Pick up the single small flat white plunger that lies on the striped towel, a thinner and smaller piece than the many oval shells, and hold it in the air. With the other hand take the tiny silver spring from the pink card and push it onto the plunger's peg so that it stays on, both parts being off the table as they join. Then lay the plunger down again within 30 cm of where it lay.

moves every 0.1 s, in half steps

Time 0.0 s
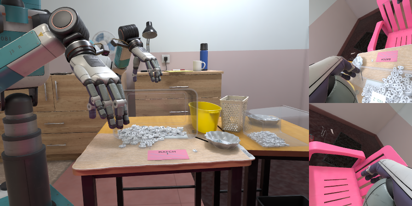C509 R472529363500600500573500431093t515490622i521603619m504605623r487605619l472601598e380516369 L488516473500600500427500569093t515510622i521397619m504395623r487394619l472398598e441511553

hold
Lm500501500
Li498500500m500515501r500508502l500502501
Li496500500m500539494r500536501l501519507
Li495500500m501558477r501558485l504543503
Lm502551466r503561464l509560482
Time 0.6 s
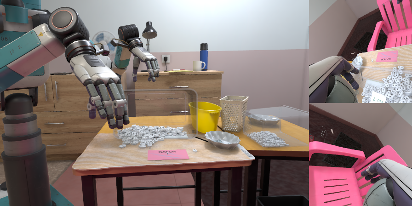C509 R472529363500600500573500431093t515490622i521603619m504605623r487605619l472601598e380516369 L488516473500600500427500569075t515510622i517397619m505444611r487442615l474429605e441511553

Lm502530470r504539462l509549468
Li499500500r503516472l507526470
Lm501503493l503508483
Ll502502496
Rm500499500 Lr500501498l501500498
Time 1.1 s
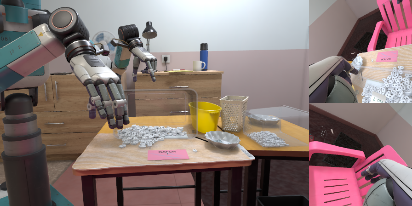C509 R472529363500600500573500431093t515490622i521603619m504605623r487605619l472601598e380516369 L488516473500600500427500569065t515510622i516397619m506463587r491468580l482468572e441511553

Ri498500500m500485501r500493502l500498501 Lr500501498
Ri496500500m500461494r500464501l501481507
Ri495500500m501442477r501442485l504457503
Rm502449466r503439464l509440482 Lr500500499
Rm502470470r504461462l509452467
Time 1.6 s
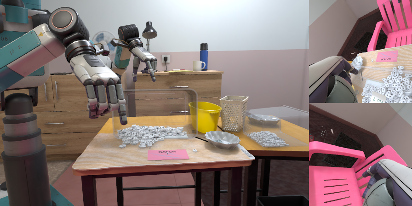C509 R472529363500600500573500431068t515490622i516603619m505542598r490540599l477547596e380516369 L488516473500600500427500569065t515510622i516397619m507464587r491469578l482468571e441511553

Rr503484472l507474470
Rm501497493r501497489l503492483
Rr500499495l502498495
R501500503500496500500t500504500i499497501r500499497l501499498 L502498496500498500500t500496500i500503501
R503502504500492500500t500505500i499496501e496494489 L507494490500496500500t500495500i500504501
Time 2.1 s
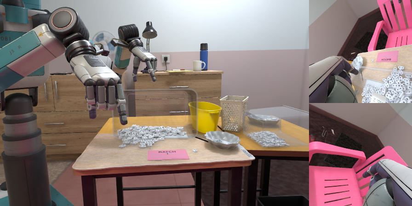C509 R472529364500600500574500433062t515492622i515602619m506537587r491532580l482532571e380516369 L488515472500600500427500568062t515508622i516398619m507464587r491469578l482468571e441511553

R505508507500484500500t500505500i500496501e490488480 L518490477500490500500t500495500i500504501
R508512511500474500500t500505500i500497501e487488481 L528486465500482500500t500495500
R512512517500468500500t500505500i500499500e488494488 L534482457500480500500t500495500i500502501
R512514517501468498500t500505500i500497501r500500499 L535480455500480500500t500495500i500505501
R512516517501466498500t500505500i500499501 L535480455498480499500t500495500i500508502
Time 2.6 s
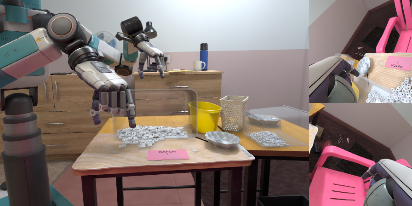C509 R475533367500600500589500454052t515500622i515597620m507537587r491531579l482532571e377514365 L497511461500600501416499555051t515500622i516404621m507464587r491469578l482468571e458500548

R510516516500466500500t500505500i500496501 L535480455498480499500t500495500i500502500
R511512514500470500500t500504499 L533482458498480499500t500496499i500502501
R510510511500472500500t500504498i500497501 L530484466500482500500t500496498i499503500
R506508510500478500500t500503496i500496501 L522488473500488500500t500497496i499508493
R504506506500488500500t500502496i500494497 L513490482498492499500t500498496
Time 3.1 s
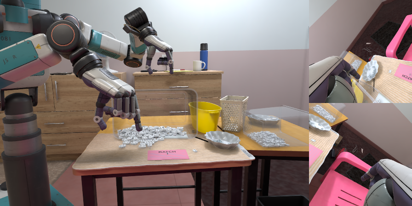C509 R478536371500600500598500479043t515506619i515592622m507537587r491532579l482532571e377513364 L505507452500600500409500541041t515494619i515413619m507464587r491469578l482468571e472490539

R502502505500494500500t500504494i500493494 L505494489t500496494i500505493
R501500503t500503495 Lt500497495i501504493
Rt500504494i500496493 Lt500496493i501505493
Rt500506492i500496493 Lt500494493i501504493
Rt500506494i500496493 Lt501494494i501504495
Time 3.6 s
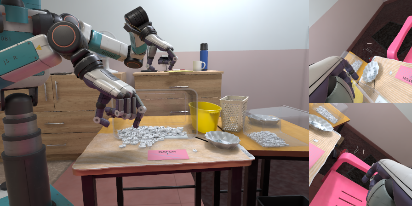C509 R478536371500600499598500480031t516514609i515583612m507537587r491532579l482532571e377513364 L505507451500600500408500540030t516487609i516420607m507464587r491469578l482468571e473491537

Rt501506496i501496493 Lt501494496i501504497
Rt501505498i501495495 Lt501496497i501504498
Rt501505498i501495497 L499502497t500495497i500504499
Rt500504498i500496499 L500508491499500502500t500496498i500505500e503502493
Rt500504498i500496500 L499512484497498505500t500496498i500505500e506500492
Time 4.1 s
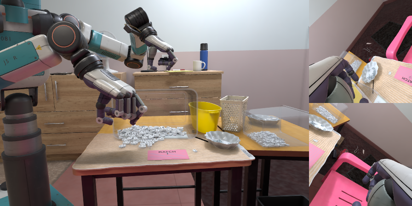C509 R478536371500600500598500480020t516521605i516576606m507537587r491532579l482532571e377514364 L505508449499600499408499540019t516479605i517426605m507464587r491469578l482468571e473491537

Rt501503498i501495499 L499514479497498507500t501496499i501505500e508500488
Rt501503499i501495500 L498520472497500507500t501495499i501505500e509506482
Rt501504500i501495500 L498526468495500506500i501505500e509504482
Rt500504500i500495500 L498528463494498508500t500497500i500505500e511500481
Ri500495500 L497530461495498511500t500498500i500505499e514500476
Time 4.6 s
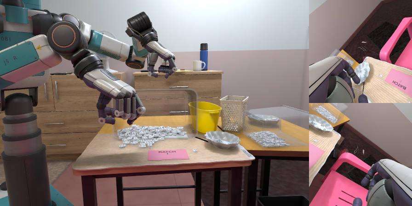C509 R478536371500600499598500480011t517526604i517569605m507536587r491532579l482532571e377514364 L505515441491599495408493539010t517473604i518434605m507464586r491469578l482468571e476492532

Ri500495499 L495534455495498511500t500497500i500505499e514502471
Rt500502500i501495500 L494538453496498509500t501497500i501505499e515498469
Rt501503500i501495499 L494540453496498509500t500496500i500505499e516494466
Ri501495499 L494542453497498510500i501504499e518492467
Rt500503500i500495499 L494544453497496510500t500496500i501504500e519490465
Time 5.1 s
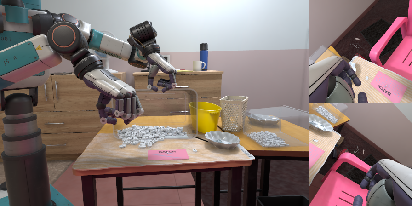C509 R478536371500600499598500480004t518530604i519561604m507536587r491532579l482532571e377514364 L503527427481598492408485537001t517468604i519441604m507464586r491469578l482468571e480491523

Rt500503500 L495544455498496508500t500496500i500502500e518486467
Rt499504500i500497500 L498544459502496505500t500496500e518484462
Rt500504500 L502544463503494504500t500496500e518480462
Rt500504500 L506544469503494504500t500496500e517476464
Rt500504500 L509542476502494501500t501499499i501503499r500500499l501500499e516474468
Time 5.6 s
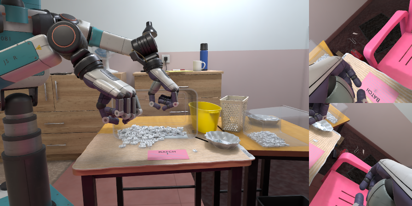C509 R478536371500600499598500480000t517536604i519558604m507536586r491532579l482532571e377513364 L503539417477597493407480532000t517462604i519443604m507464586r491469578l482468571e485486512

Rt500501498i500498498r500500498l500500499 L513540482504492497500t500501500i500501500l501500500e516472468
Rt500499499i500500499r500500499l500501500 L519536489506492496500t500499500e515468469
Rt500501500i500501500 L527532495506492496500i500499500e513468473
L532528502505490494500i500499500e511466477
L535524506505490494500e509466476
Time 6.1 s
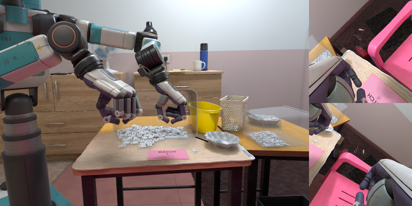C509 R478536371500600500598500480000t517538604i519558604m507537587r491532578l482533570e377514364 L510549415481598497404482523000t518462604i519443604m507464586r492469578l482468570e489478504

L538518509504492491500e508466479
L540512515504492491500e507468481
L541508517504492491500e505470485
L539504516504492491500e504472487
L536500517504492491500e503476488
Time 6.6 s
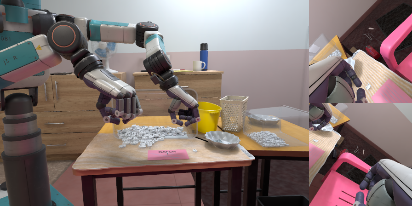C509 R478536371500600500598500480000t517538604i519558604m507537587r491532578l482533570e377513364 L522552419489599499402489515000t518461604i519443604m507464586r492469578l482468570e491469499

L532500516503494493500e502480492
L527498513501496494500e502482492
L519496511501496494500e501486498
L514498509e501494498
hold
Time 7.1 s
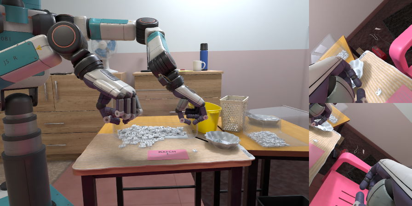C509 R478536371500600500598500480000t517538604i519558604m507537587r491532578l482533570e377514364 L528552422494600500401494511000t518461604i519443604m507464586r492469578l482468570e491465498

hold
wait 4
L499498502
hold
hold
hold
